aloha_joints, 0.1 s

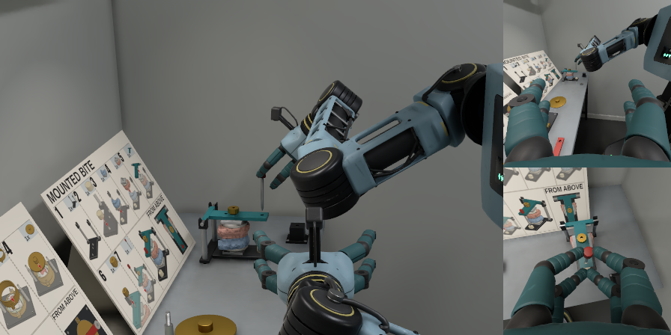R joints 65 -4 90 129 -26 -98 12, 305 -599 181, 54 -40 -74, -59 -81 0, 9, tips 18 -11 130, 19 15 131, -19 5 130, -19 -6 130. L joints 38 23 -22 86 -60 92 -156, 450 42 298, -34 -94 -7, -94 34 0, 112, tips 19 66 131, 19 -66 131, -19 -66 131, -19 66 131. Torso joints 749. Base. Camera 754 843 679, -26 -92 -30, -96 28 -3
[0.663, 0.399, -0.379, 1.506, -1.039, 1.598, -2.719, 1.00, 0.019, 0.066, 0.131, 0.019, -0.066, 0.131, -0.019, -0.066, 0.131, -0.019, 0.066, 0.131, 1.129, -0.067, 1.569, 2.249, -0.458, -1.712, 0.214, 0.08, 0.018, -0.011, 0.130, 0.019, 0.015, 0.131, -0.019, 0.005, 0.130, -0.019, -0.006, 0.130, 0.749, 0.000, 0.000, 0.000]

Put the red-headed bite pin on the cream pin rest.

[0.663, 0.399, -0.378, 1.506, -1.039, 1.599, -2.719, 1.00, 0.019, 0.066, 0.131, 0.019, -0.066, 0.131, -0.019, -0.066, 0.131, -0.019, 0.066, 0.131, 1.116, -0.099, 1.559, 2.260, -0.462, -1.678, 0.215, 0.00, 0.018, -0.001, 0.126, 0.019, -0.002, 0.124, -0.019, -0.008, 0.123, -0.019, 0.008, 0.123, 0.749, 0.000, 0.000, 0.000]
